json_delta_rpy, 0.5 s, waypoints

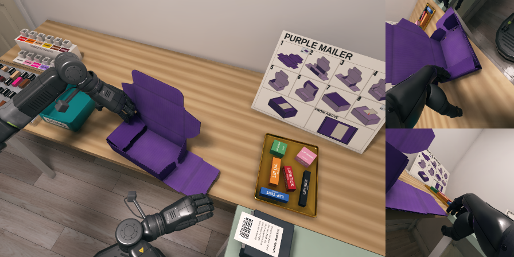R 355 -211 14, 49 -50 -72, 49 -52 70, 36, tips 15 22 124, 21 72 126, 4 73 125, -12 73 122, -27 75 109. L 526 164 93, 20 26 -95, -7 97 25, 82, tips 15 4 124, 21 -96 126, 4 -91 123, -12 -98 122, -28 -98 105. Base. Camera 132 -253 754, 54 18 -83, 34 -94 2

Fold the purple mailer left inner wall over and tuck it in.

{"right": {"position": {"x": 37.4, "y": 0.9, "z": 4.2}, "rotation": {"roll": -2.1, "pitch": -1.5, "yaw": -2.4}, "grip": 0.38, "thumb": {"thumb_x": 0.1, "thumb_y": 0.1, "thumb_z": 0.0}, "index": {"index_x": 0.0, "index_y": -0.4, "index_z": 0.0}, "middle": {"middle_x": 0.0, "middle_y": -0.4, "middle_z": 0.0}, "ring": {"ring_x": 0.0, "ring_y": -0.6, "ring_z": -0.3}, "little": {"little_x": -0.1, "little_y": -0.3, "little_z": 0.0}}, "left": {"position": {"x": -2.1, "y": 3.8, "z": -16.7}, "rotation": {"roll": 2.8, "pitch": 1.2, "yaw": -0.1}, "grip": 0.94, "thumb": {"thumb_x": 0.1, "thumb_y": -0.6, "thumb_z": 0.8}, "index": {"index_x": -2.6, "index_y": 16.5, "index_z": 1.0}, "middle": {"middle_x": 4.5, "middle_y": -32.0, "middle_z": -3.4}, "ring": {"ring_x": 0.0, "ring_y": -0.2, "ring_z": 0.0}}}
